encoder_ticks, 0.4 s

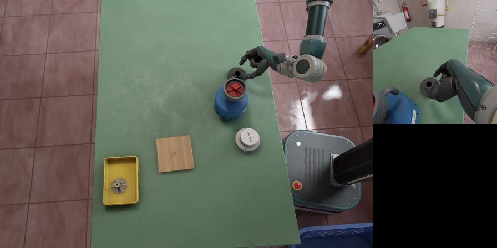R joints 96 35 -118 125 -143 99 3, 527 -113 46, 61 20 -77, 29 -96 -1, 24, tips 15 19 124, 15 74 125, 6 43 74, -10 40 66, -21 39 60. Torso joints 635. Base. Camera 635 431 915, 6 -35 -94, -99 -16 0
3140,2447,703,3469,425,3173,2087,24,15,19,124,15,74,125,6,43,74,-10,40,66,-21,39,60,635,0,0,2048

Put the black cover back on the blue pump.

3111,2429,692,3421,399,3147,2089,16,15,24,124,16,68,125,6,43,75,-10,40,67,-22,39,60,635,0,0,2048
